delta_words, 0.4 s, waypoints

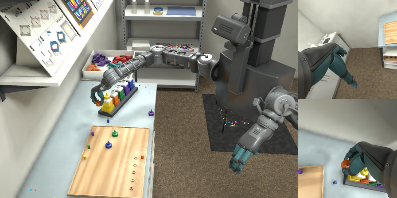R -297 960 1461, -1 100 0, -81 -1 59, 26, tips 15 26 124, 24 66 125, 5 67 125, -10 42 56. L 322 725 749, -1 100 0, 81 1 58, 96, tips 15 12 123, 21 -106 124, 4 -106 125, -13 -107 122. Base. Camera 1103, 0 54 84, 100 0 0

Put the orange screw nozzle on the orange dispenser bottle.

R right 10 up 45 away 20 ccw 15 close 14t502518495i498490497m500490496r500500501 L near 1 tipaway 0 B500500500
